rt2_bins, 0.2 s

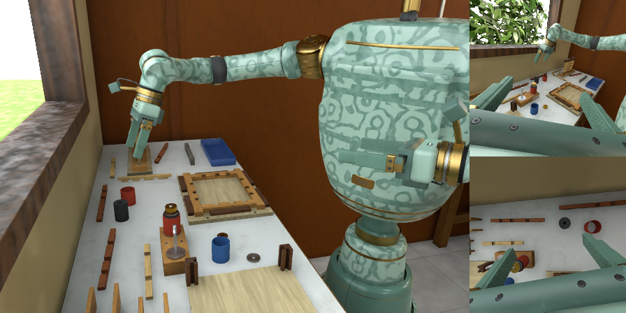R 535 -434 221, 36 -5 -93, -32 -94 -8, 110. L 388 92 326, 19 -98 -7, -98 -19 -9, 110. Base. Camera 937 360 527, -64 -68 -36, -73 68 2

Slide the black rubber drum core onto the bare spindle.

0 130 115 120 121 130 116 0 128 128 128 128 128 128 0 128 128 128
